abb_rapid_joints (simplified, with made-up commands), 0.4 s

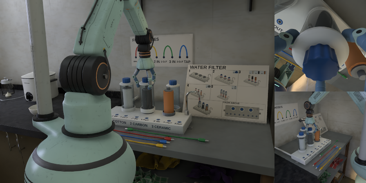R joints -25 32 94 -2 48 85, 487 226 197, 1 1 -100, 51 -86 0, 72, tips 0 -44 146, 38 22 146, -37 23 146. Torso joints 318. Base. Camera -372 -605 495, 66 70 -27, 71 -70 -6
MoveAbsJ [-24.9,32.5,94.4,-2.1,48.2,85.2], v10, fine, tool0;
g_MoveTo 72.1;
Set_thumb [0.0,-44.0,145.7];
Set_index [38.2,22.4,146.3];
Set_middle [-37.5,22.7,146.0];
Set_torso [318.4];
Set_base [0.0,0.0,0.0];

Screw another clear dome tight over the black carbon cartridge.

MoveAbsJ [-25.3,32.4,94.7,-3.2,48.0,135.3], v20, fine, tool0;
g_MoveTo 57.6;
Set_thumb [0.0,-14.5,136.3];
Set_index [3.5,0.6,131.2];
Set_middle [-2.8,-0.2,131.0];
Set_base [0.0,-0.1,0.0];
